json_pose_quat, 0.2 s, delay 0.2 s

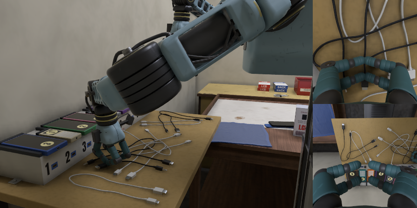R 375 -205 1126, 7 0 -100, -1 100 0, 12, tips 19 -14 109, 19 14 109, -19 15 109, -19 -14 109. L 453 172 844, -4 -10 -99, -92 38 0, 0, tips 19 5 110, 19 -7 111, -19 -6 108, -19 6 108. Base. Camera 79 779 1199, 36 -90 -24, -93 -37 -1
{"right": {"position": [0.375, -0.205, 1.126], "rotation": [0.033, -0.003, 0.999, -0.001], "gripper": 0.012, "thumb": [0.019, -0.014, 0.109], "index": [0.019, 0.014, 0.109], "middle": [-0.019, 0.015, 0.109], "ring": [-0.019, -0.014, 0.109]}, "left": {"position": [0.453, 0.172, 0.844], "rotation": [0.044, 0.554, -0.831, 0.030], "gripper": 0.000, "thumb": [0.019, 0.005, 0.110], "index": [0.019, -0.007, 0.111], "middle": [-0.019, -0.006, 0.108], "ring": [-0.019, 0.006, 0.108]}, "base": [0.000, 0.000, 0.000]}

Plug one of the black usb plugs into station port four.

{"left": {"position": [0.453, 0.172, 0.867], "rotation": [0.045, 0.554, -0.831, 0.031], "gripper": 0.001, "thumb": [0.019, 0.001, 0.107], "index": [0.019, -0.001, 0.106], "middle": [-0.019, -0.004, 0.107], "ring": [-0.019, 0.004, 0.107]}}
